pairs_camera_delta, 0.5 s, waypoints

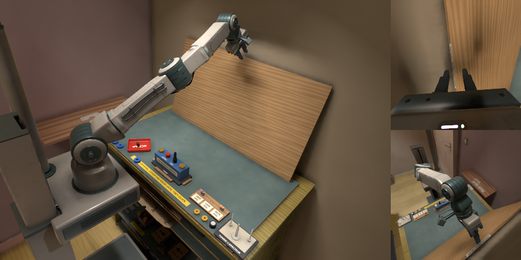R 231 -369 1254, 45 33 83, -55 83 -4, 30. Base. Camera 1700, 7 -83 -56

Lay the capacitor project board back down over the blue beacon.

position x=+13 y=+11 z=+23 rotation rx=+0.2 ry=+0.3 rz=-0.3
